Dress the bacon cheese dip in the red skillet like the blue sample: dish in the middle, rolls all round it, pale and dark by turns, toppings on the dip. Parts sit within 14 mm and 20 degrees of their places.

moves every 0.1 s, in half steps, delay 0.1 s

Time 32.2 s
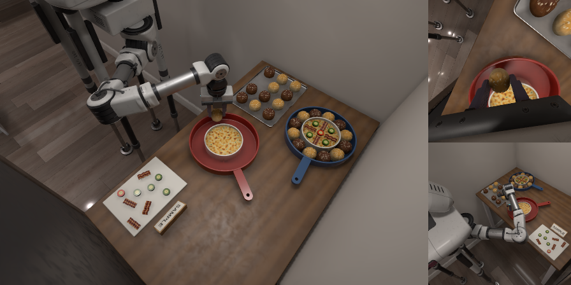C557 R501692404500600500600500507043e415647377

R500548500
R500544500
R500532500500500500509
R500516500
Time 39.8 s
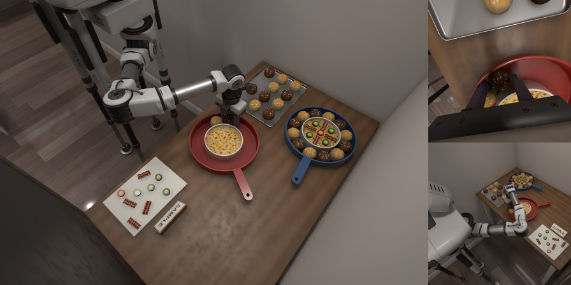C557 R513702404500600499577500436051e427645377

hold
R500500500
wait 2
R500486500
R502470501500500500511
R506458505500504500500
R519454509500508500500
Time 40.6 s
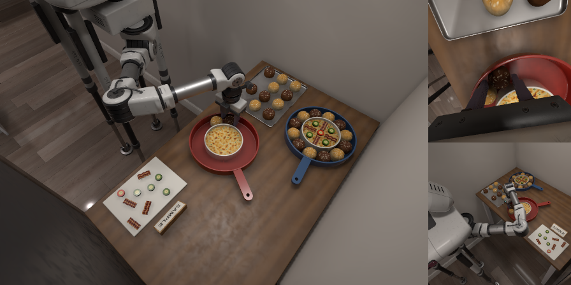C557 R513699404500600499577500436051e427643377

R545460520501514498500
R572472530501520498500
R588486539500524500500
R595496542500526500500
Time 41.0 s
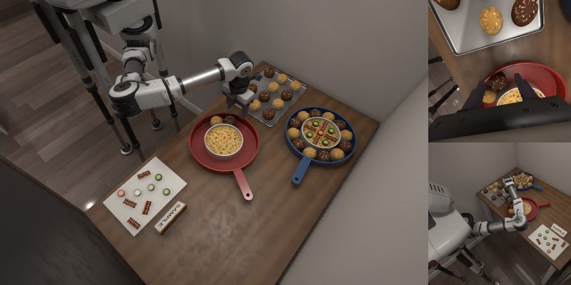C557 R522691408500600500571500429062e436639379

R597500544500526500500
R597502544501526498500
R597504544500526497500
R597508541500528497500
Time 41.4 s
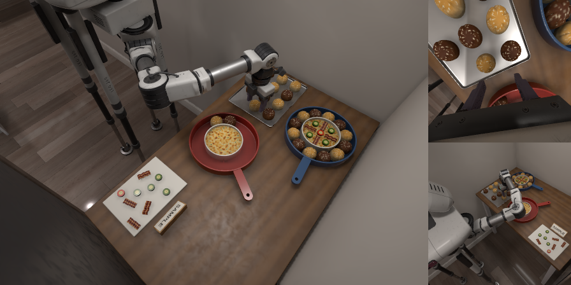C557 R542690417499600500556500417062e458636385

R592512540500526497500
R584516537501524498500
R564514527500516500500
R541510518500510500500
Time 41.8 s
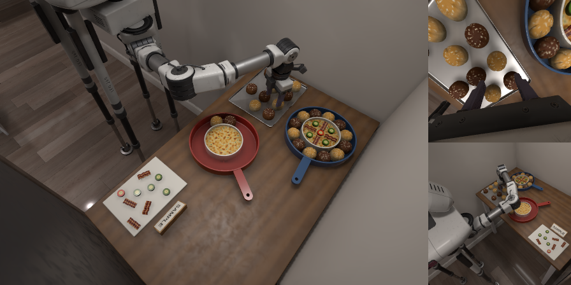C557 R561693425500600500540500408062e476637394

R519504509
hold
hold
hold
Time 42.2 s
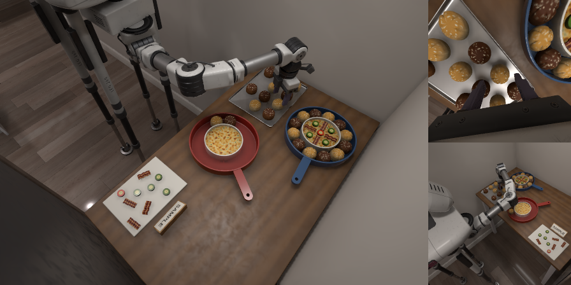C557 R566694428500600500535500406062e481638398

hold
R500508497
R500516497
R500530497
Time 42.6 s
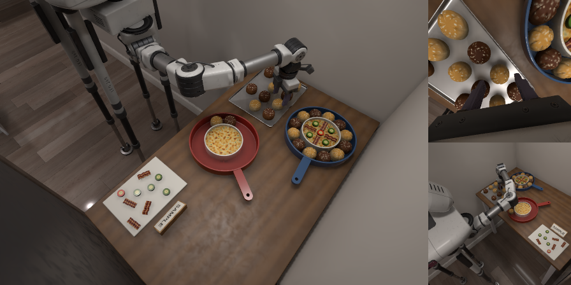C557 R566695427500600500536500407062e481638397

R500536500
R500534500
R500522500e498518496
R500512500
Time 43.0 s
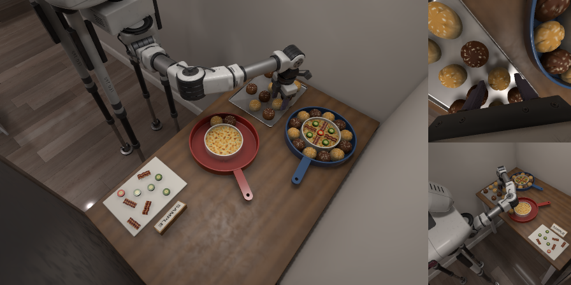C557 R566702427500600500536500407062e481642397

hold
hold
R500500500498500499480
hold
hold
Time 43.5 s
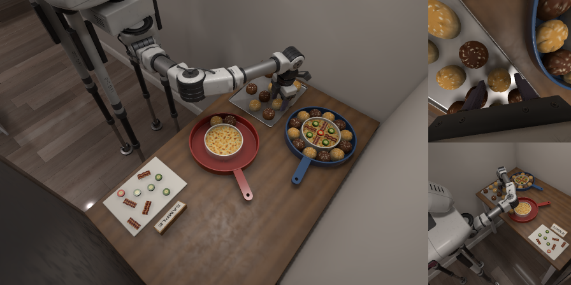C557 R566703427500600500536500407062e481643396

hold
hold
hold
hold
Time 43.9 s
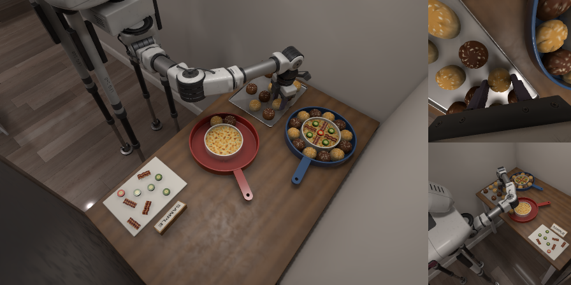C557 R566703427500600499536499407047e481643396

hold
hold
hold
R500482500
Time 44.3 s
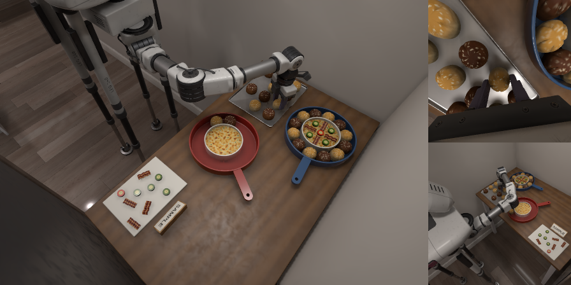C557 R566703427500600499536499407043e481643396

R498462499
R495438496500498500500
R486428492
R463436476500494500500
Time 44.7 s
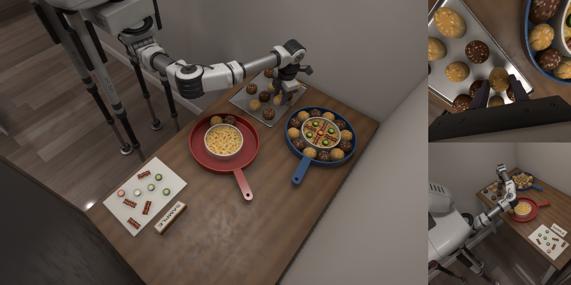C557 R565694427500600500536499407043e480640397

R439456458500490500500
R419478441502490501500
R408494436500488503500
R404504432499488502500
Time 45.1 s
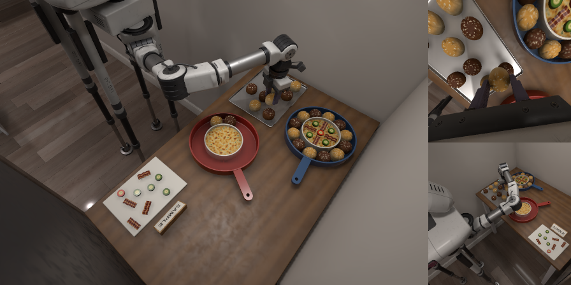C557 R552685417501600500542500409043e469635391

R404508432500488500500
R407512434502488501500
R413518439500488503500
R433518453499492502500
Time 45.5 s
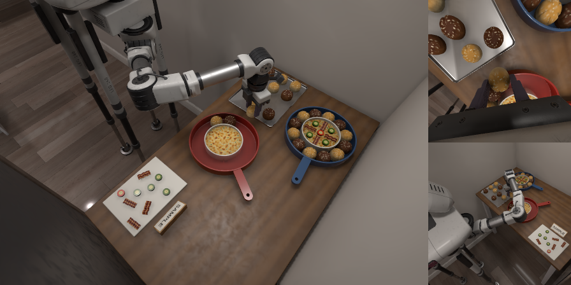C557 R533687403501600500550500413043e447636382

R455512470499496502500
R479506485
hold
hold
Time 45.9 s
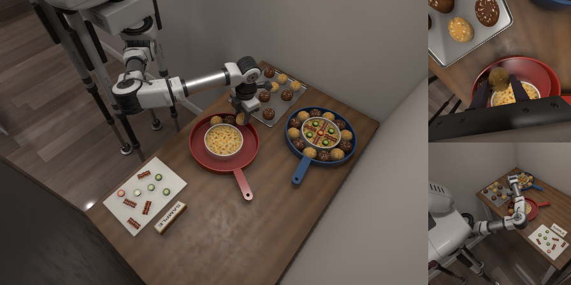C557 R524690398500600500552500415043e436637379

R500500500
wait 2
R500510500
R500524500500498500500
R500540500
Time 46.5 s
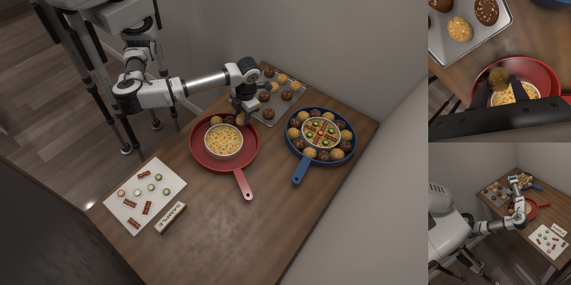C557 R524690398500600499552500415043e436638379

R500548500501502498500
R500540500501514498500
R500528500500526500500
R500518500500528500500
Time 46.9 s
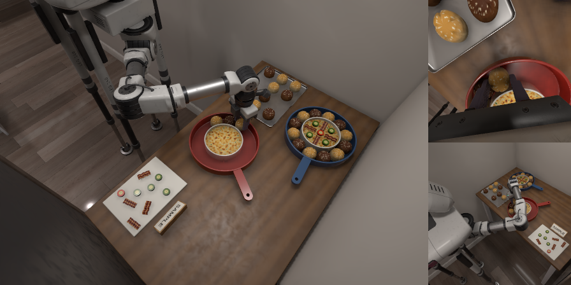C557 R524699398500600500550500413043e436642378

R500518500500522500509
R500516500
hold
hold
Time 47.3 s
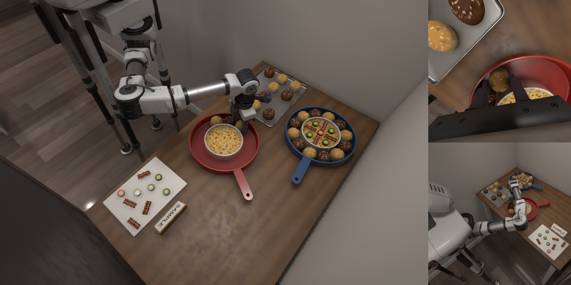C557 R524701398500600500536500407043e436642378

hold
hold
hold
hold
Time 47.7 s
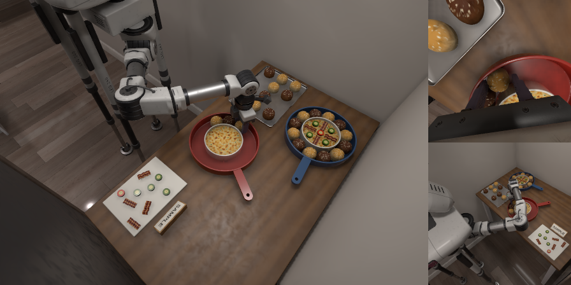C557 R524702398500600500536500407052e436642378

hold
R500486500
R502472501500502500510
R506460505500504500500
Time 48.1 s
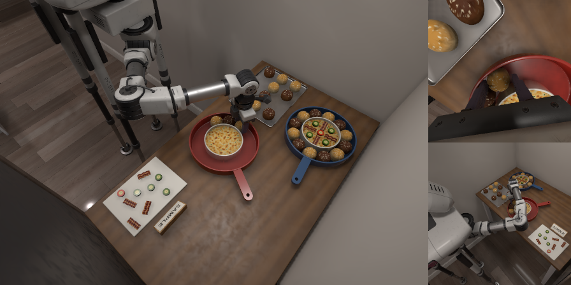C557 R524701398500600500536500407052e436642378

R516458509500506500500
R539464521500510500500e541488508
R562476533500516500500
R580492543500520500500
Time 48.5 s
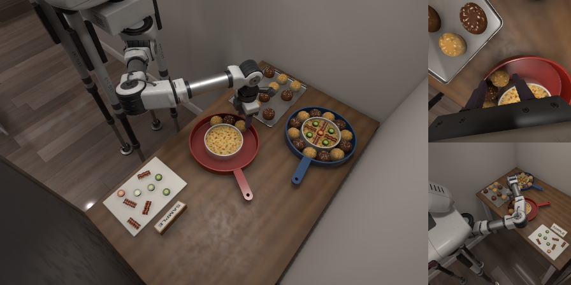C557 R528693400500600500532500405062e440638379

R587500546501522498500
R586506545501522498500
R579510541500520500500
R559512531498514499500
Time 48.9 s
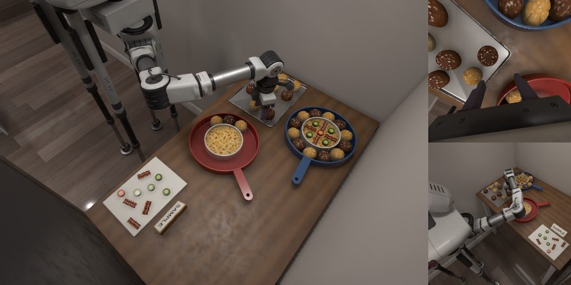C557 R545692409500600500517500401062e458637385

R537508520
R516504509501502498500
hold
hold
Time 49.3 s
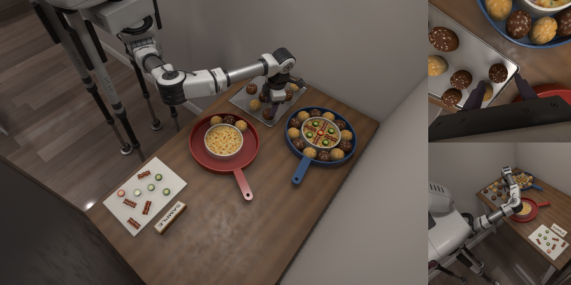C557 R554694414500600500510500401062e467638389

R500500500
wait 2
R502508501
R500516503499502502500
R500530503
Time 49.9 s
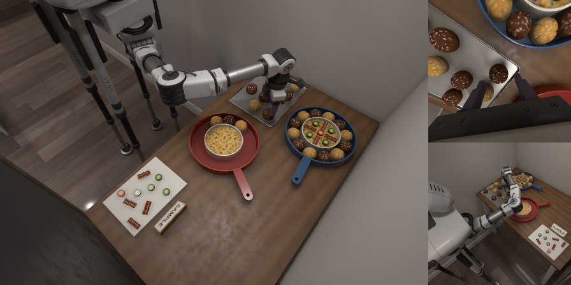C557 R554694414500600500511500401062e467638389

R502538501
R502534501
R500522500
R500510500
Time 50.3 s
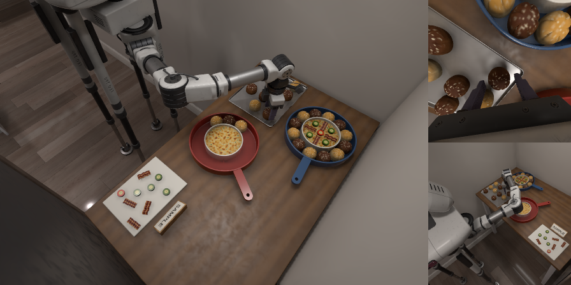C557 R554701414499600500510500400062e468641388

R500504500
hold
R500500500500500500480
hold
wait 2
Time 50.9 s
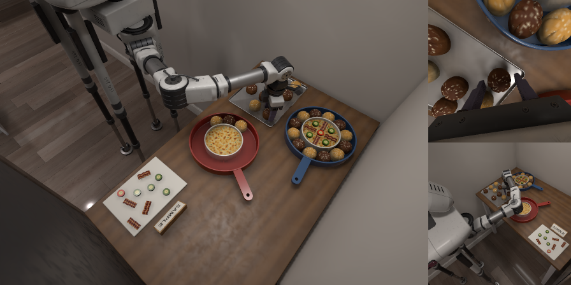C557 R554702414500600500510500400062e468642388

hold
hold
hold
hold
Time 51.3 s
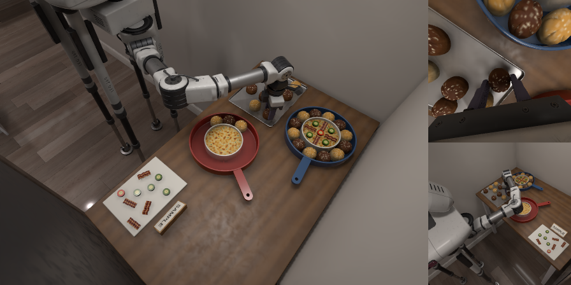C557 R554702414500600500510500400045e468642388

hold
hold
R500484500
R500466500
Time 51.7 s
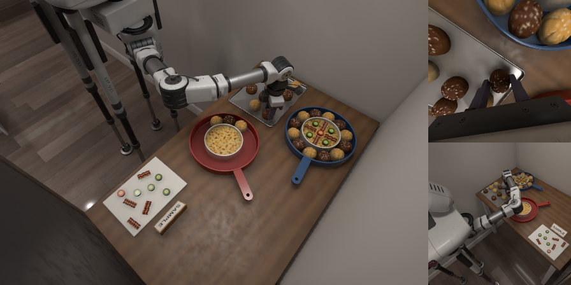C557 R554702414500600500510500400042e468642388

R498444499
R491434491
R474440471500502500500
R455458450500504500500
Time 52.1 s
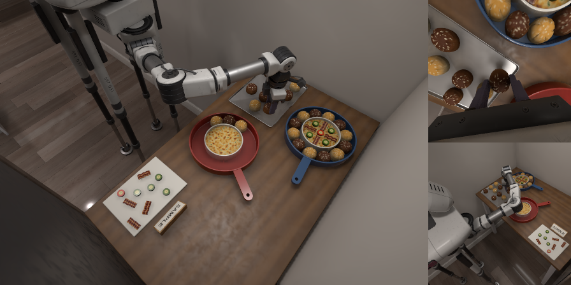C557 R553691413500600500510500400042e467637389

R439480431500504500500
R432496420500504500500
R429508418500506500500
R432512423
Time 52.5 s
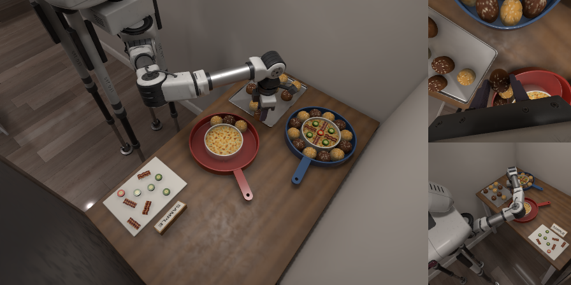C557 R541687398500600500506500400042e454634384

R449512441500504500500
R467510461
R484506481
hold
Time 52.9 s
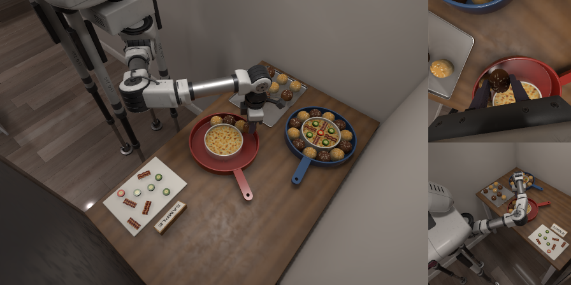C557 R531689387501600500504500400042e442636380

R500500500
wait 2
R500512500
R500526500
R500542497
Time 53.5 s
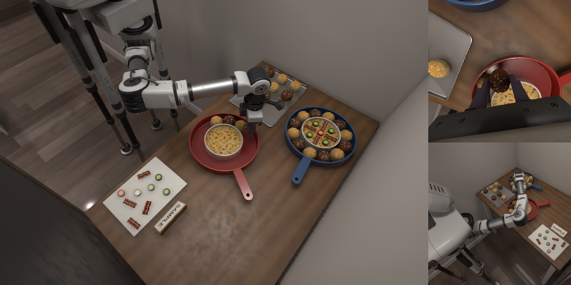C557 R531691387500600500504500400042e441636380

R500548497499502502500
R500542500500514500500
R500528500500526500500
R498516499500528500500
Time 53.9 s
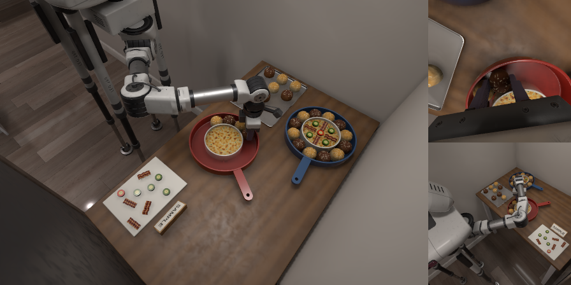C557 R531700387500600500498500400042e441640379

R500510500500520500509
R502508501500512500500
hold
R500500500
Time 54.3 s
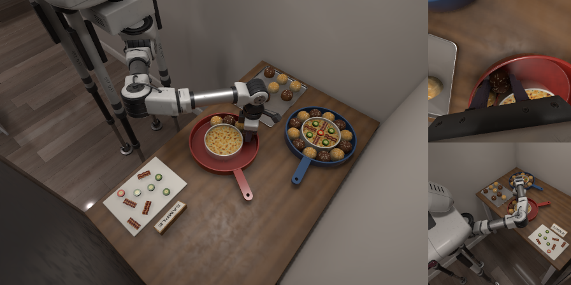C557 R531702387500600500485500401043e441641379

hold
hold
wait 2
R500484500
R500468503500500500511
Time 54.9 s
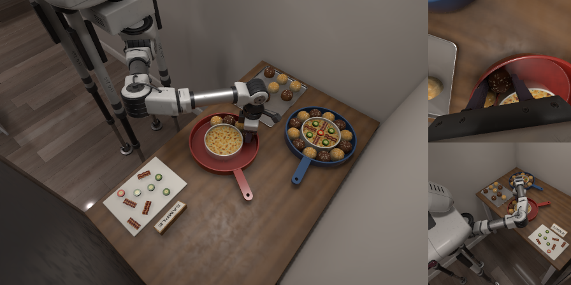C557 R531702387500600500485500401051e441641379

R503456512500502500500
R507454528500506500500e508484506
R515464558500512500500
R524478586501518498500
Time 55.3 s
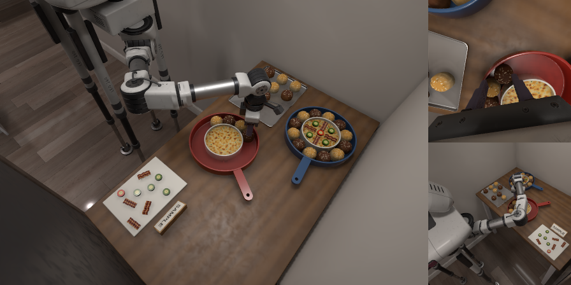C557 R532693391500600499482499402058e442637380

R528492604500520500500
R528504607500522500500
R527512606500520500500
R525514598503518500500
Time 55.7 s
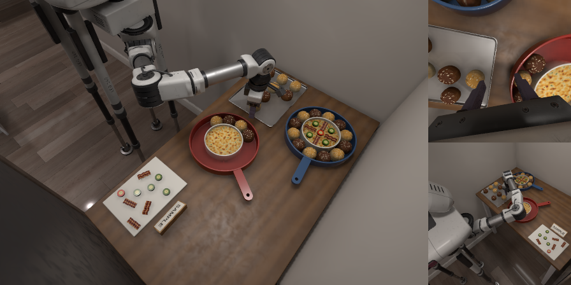C557 R537692412500600499467499406062e451634383

R519514576503514500500
R513510549500510500500
R506506522
R502502507
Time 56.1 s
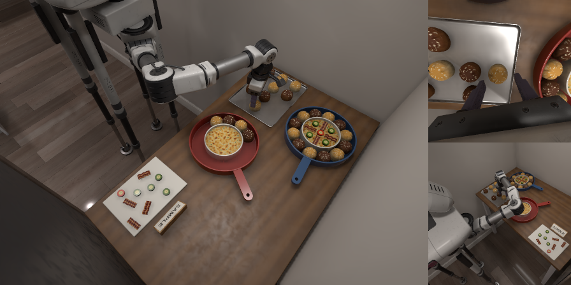C557 R541694426500600499459499409062e459633386

hold
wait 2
R500508500501500498500
R502516501
R503528500
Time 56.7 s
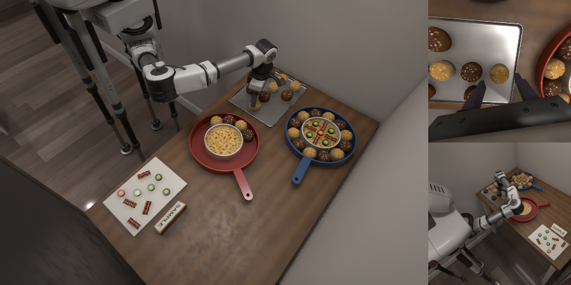C557 R541695426500600500459500409062e460633387

R503536500
R500534500
R500524500
hold
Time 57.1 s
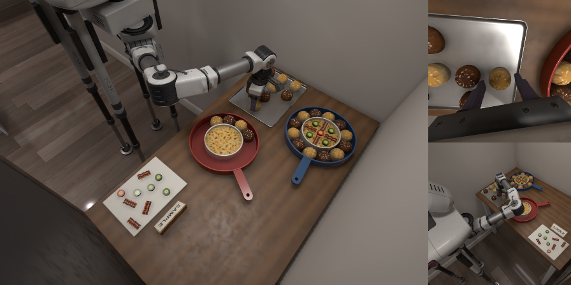C557 R541701426500600500459500409062e461636386

hold
hold
R500500500500500500480
hold
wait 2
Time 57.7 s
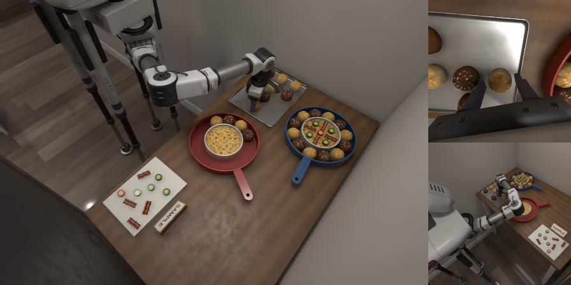C557 R541702426500600500459500409062e461637386

hold
hold
hold
hold
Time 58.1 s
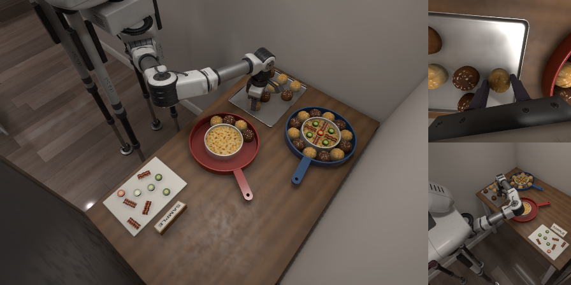C557 R541702426500600500459500409044e461637386

hold
R500486500
R500470500
R500446497
R499432492
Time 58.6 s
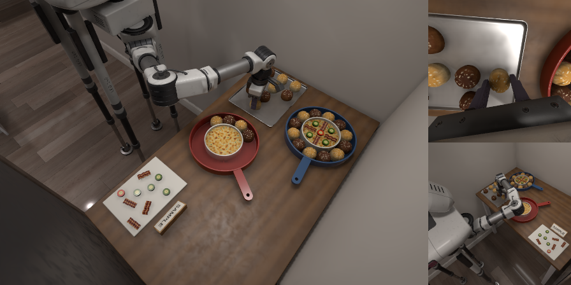C557 R541700426500600500459500409043e461636386

R493436472
R489452450500502500500
R484470424
R481486407502504501500
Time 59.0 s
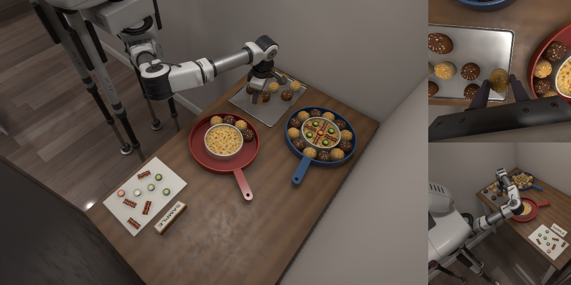C557 R540687421501600500458500409043e457630386

R481496397
R481500397499502502500
R479504396497502500500
R478508397498504499500
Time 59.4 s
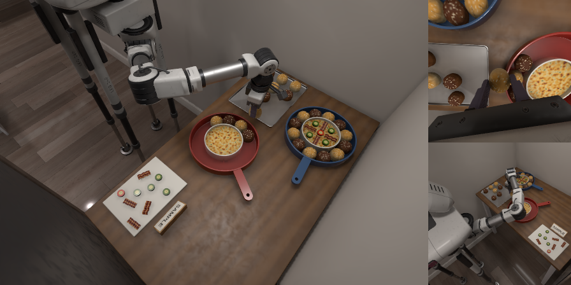C557 R537685400500600501457501410043e448631383

R480514401
R484518409500502500500
R488516432
R492510457
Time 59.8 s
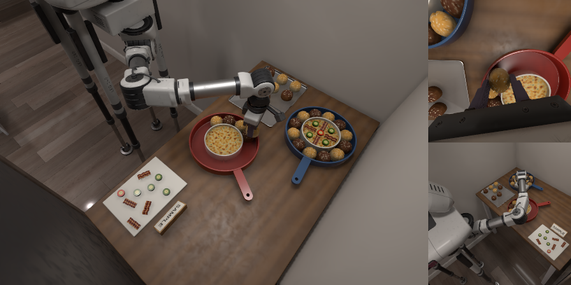C557 R532689378500600501455501411043e442635380

R495504479
hold
hold
hold
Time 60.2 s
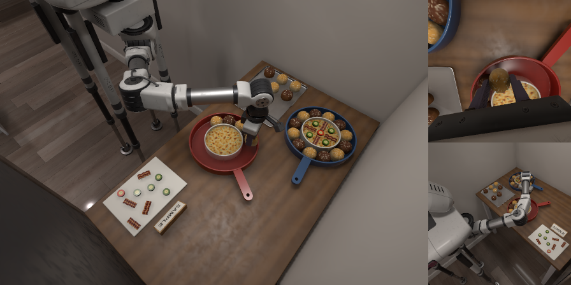C557 R532690374500600500455500411043e441636380

hold
R500510503499502502500
R500524503
R500540500500500500500
R501548498500502500500
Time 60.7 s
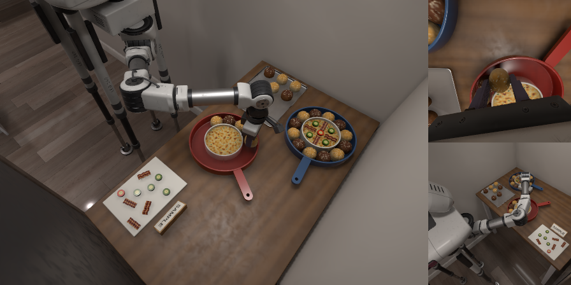C557 R532693375500600500454500411043e442636380

R500542500500514500500
R500528500500526500500
R500516500501526498500
R500512500501520498508
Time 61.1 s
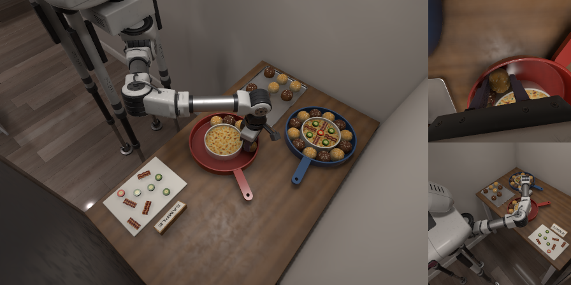C557 R532700374500600500444500417043e442640379

R500508500500512500500
hold
R500498500
hold
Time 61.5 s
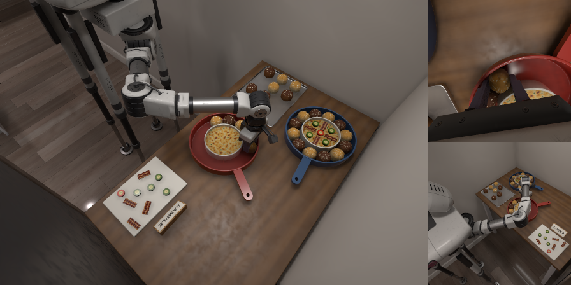C557 R532702374500600500438500421048e442640379

hold
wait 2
R500482500
R500464503500502500511
R508452513500504500500e506484505
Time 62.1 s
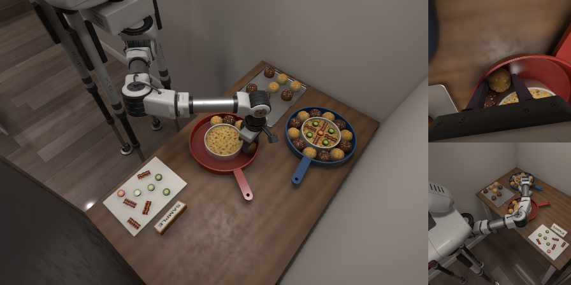C557 R532700374500600500438500421051e441640379

R519452529500508500500
R540462554500514500500
R557478578500520500500
R568492594500522500500
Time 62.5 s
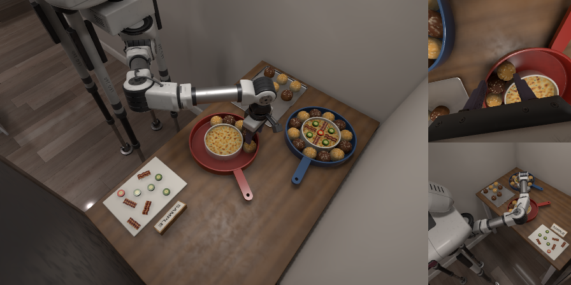C557 R536691380500600500434500425062e445636381

R568498597500522500500
R568498597501522498500
R568500597501522498500
R568502597501522498500
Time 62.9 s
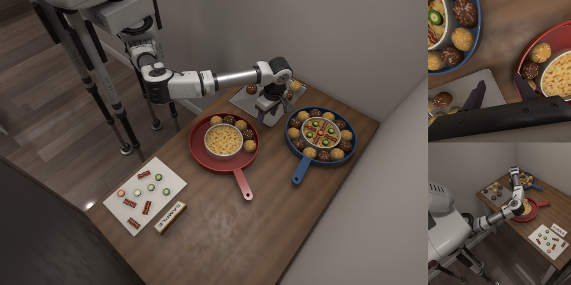C557 R549690400500600500422500437062e460633387

R568502597500522500500
R568504597500522500500
R568508597500522500500
R566514593501522498500
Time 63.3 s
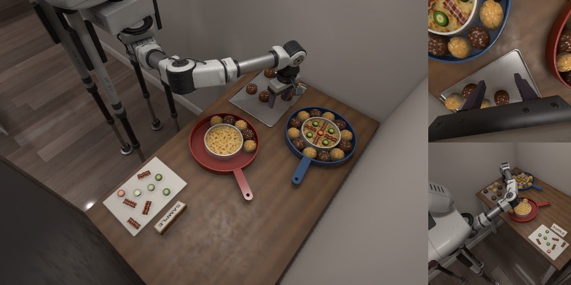C557 R563690420499600500413499450062e477633396

R562516588501520498500
R548514567501516498500
R531510545500510500500
R515506521
